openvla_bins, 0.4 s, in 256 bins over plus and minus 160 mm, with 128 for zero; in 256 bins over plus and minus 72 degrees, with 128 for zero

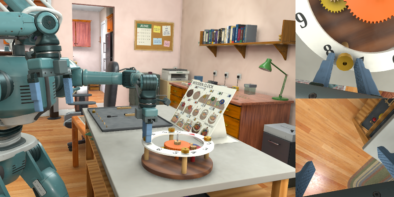R -253 12 703, 9 99 13, 36 -16 92, 110. L -4 147 978, -3 98 18, 27 18 -95, 35. Base. Camera 424, 3 -98 -17

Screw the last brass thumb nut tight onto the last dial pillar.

128 128 128 128 128 128 255 128 128 128 130 53 115 1 128 128 128
